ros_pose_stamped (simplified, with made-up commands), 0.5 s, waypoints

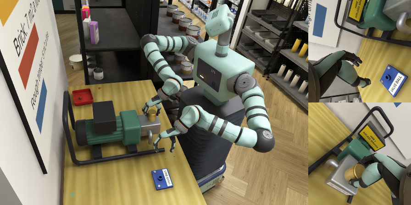R 482 26 174, -4 0 -100, 91 -41 -4, 40, tips 14 13 105, 21 65 105, 5 65 105. L 554 247 173, 24 30 -93, -88 46 -8, 49, tips 12 -8 104, 20 -70 105, 5 -70 105. Base. Camera 982 738 963, -45 -63 -63, -85 53 7
right_pose: {position: {x: 0.4822, y: 0.0265, z: 0.1740}, orientation: {x: -0.841, y: -0.541, z: 0.017, w: 0.011}}
right_gripper: {position: 0.0398}
right_thumb: {thumb_x: 0.0139, thumb_y: 0.0130, thumb_z: 0.1047}
right_index: {index_x: 0.0206, index_y: 0.0654, index_z: 0.1053}
right_middle: {middle_x: 0.0047, middle_y: 0.0654, middle_z: 0.1052}
left_pose: {position: {x: 0.5545, y: 0.2473, z: 0.1733}, orientation: {x: -0.516, y: 0.835, z: 0.065, w: 0.182}}
left_gripper: {position: 0.0493}
left_thumb: {thumb_x: 0.0123, thumb_y: -0.0085, thumb_z: 0.1042}
left_index: {index_x: 0.0200, index_y: -0.0704, index_z: 0.1050}
left_middle: {middle_x: 0.0051, middle_y: -0.0703, middle_z: 0.1051}
base: {forward: 0.0000, left: 0.0000, turn_left: 0.000}

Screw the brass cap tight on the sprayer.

right_pose: {position: {x: 0.4819, y: 0.0259, z: 0.1741}, orientation: {x: -0.685, y: -0.728, z: 0.021, w: 0.005}}
right_gripper: {position: 0.0501}
right_thumb: {thumb_x: 0.0132, thumb_y: 0.0073, thumb_z: 0.1047}
right_index: {index_x: 0.0207, index_y: 0.0706, index_z: 0.1053}
right_middle: {middle_x: 0.0047, middle_y: 0.0704, middle_z: 0.1052}
left_pose: {position: {x: 0.5543, y: 0.2475, z: 0.1733}, orientation: {x: -0.516, y: 0.835, z: 0.065, w: 0.182}}
left_thumb: {thumb_x: 0.0124, thumb_y: -0.0090, thumb_z: 0.1042}
left_index: {index_x: 0.0200, index_y: -0.0703, index_z: 0.1050}
left_middle: {middle_x: 0.0051, middle_y: -0.0698, middle_z: 0.1051}
base: {forward: 0.0000, left: -0.0009, turn_left: 0.000}
